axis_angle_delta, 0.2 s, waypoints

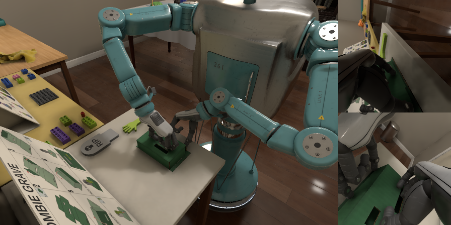R 458 -57 805, 0 -1 -100, -1 100 -1, 28, tips 16 17 107, 16 76 107, 6 44 75. L 388 -51 787, 60 1 -80, -1 100 0, 45, tips 16 -6 125, 15 -87 126, 6 -44 74. Base. Camera 805 279 1337, -59 -52 -62, -66 76 -1

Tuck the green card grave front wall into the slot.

right position: 0.0 0.0 -0.3; rotation: -0.93 -0.03 0.36 0.5; gripper: 2.9; thumb: 0.1 0.0 0.0; index: -0.1 0.3 0.2; middle: 0.0 0.0 0.0
left position: 0.6 0.0 -0.3; rotation: -0.15 0.09 -0.98 0.6; gripper: 4.4; thumb: 0.0 0.0 -0.1; index: 0.0 0.0 0.0; middle: 0.0 0.0 0.0
base: 0.0 0.1 0.0
